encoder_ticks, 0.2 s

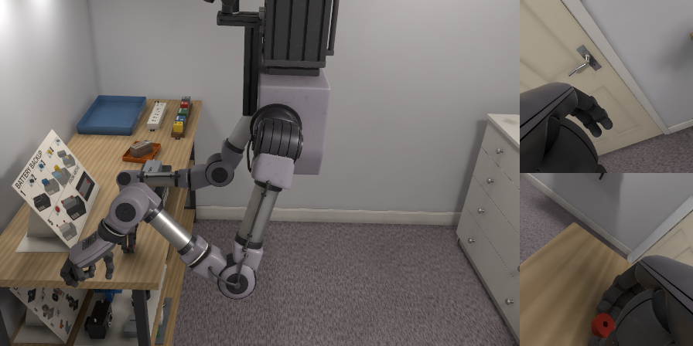R joints 22 -7 66 30 -86 -86, 496 -105 16, 0 0 -100, 5 100 0, 26, tips 15 26 124, 22 67 125, 5 66 126, -11 40 66, -27 38 59. L joints 10 16 126 5 -100 20, 469 349 281, -1 0 -100, -96 -26 0, 60, tips 15 -9 124, 24 -84 125, 5 -84 125, -11 -40 66, -27 -37 59. Torso joints 789. Base. Camera 110 1257 1099, -3 -87 -50, -100 1 4
2301,1966,2800,2393,1075,1065,26,15,26,124,22,67,125,5,66,126,-11,40,66,-27,38,59,2159,2231,3480,2110,909,2278,60,15,-9,124,24,-84,125,5,-84,125,-11,-40,66,-27,-37,59,789,0,0,2048

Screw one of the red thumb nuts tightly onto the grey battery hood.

2301,1966,2800,2393,1075,1065,18,15,30,124,22,64,125,5,62,126,-12,40,66,-27,38,59,2159,2231,3480,2109,909,2277,60,15,-9,124,24,-84,125,5,-84,125,-11,-40,66,-27,-37,59,789,0,0,2048
